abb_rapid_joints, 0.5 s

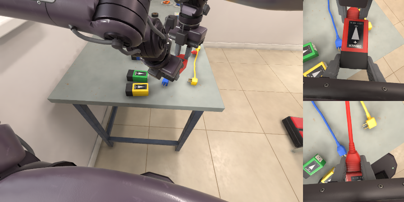R joints 129 -10 -130 54 -78 57 171, 569 8 948, 1 0 -100, -41 -91 0, 27. L joints -41 146 69 125 -60 4 160, 476 41 947, 54 -24 -81, -41 -91 -1, 49. Torso joints 535. Camera 128 19 1238, 59 14 -80, 24 -97 0
T_ROB_R: MoveAbsJ [129.4,-10.4,-129.9,53.8,-77.9,57.5,170.7], vmax, fine, tool0;
T_ROB_R: g_MoveTo 26.7;
T_ROB_L: MoveAbsJ [-41.0,145.7,69.4,125.1,-59.6,3.7,159.7], vmax, fine, tool0;
T_ROB_L: g_MoveTo 49.5;
Set_torso [535.2];

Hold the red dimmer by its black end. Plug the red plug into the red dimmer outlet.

T_ROB_R: MoveAbsJ [129.7,-10.5,-129.2,54.6,-78.8,59.0,170.5], vmax, fine, tool0;
T_ROB_R: g_MoveTo 0.2;
T_ROB_L: MoveAbsJ [-41.6,146.3,68.9,123.7,-58.9,3.1,159.0], vmax, fine, tool0;
T_ROB_L: g_MoveTo 39.8;
